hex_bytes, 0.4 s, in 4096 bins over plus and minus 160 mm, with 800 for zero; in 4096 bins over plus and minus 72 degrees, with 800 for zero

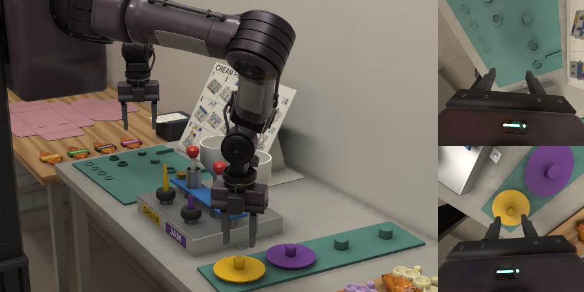R 39 674 1343, 0 100 1, 97 0 -25, 44. L -221 595 1886, 0 100 0, 99 0 11, 66. Base. Camera 1613, 0 33 94, 100 1 0

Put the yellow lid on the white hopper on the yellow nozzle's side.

7DC8108928027FA80099C800800800800800800661800800800
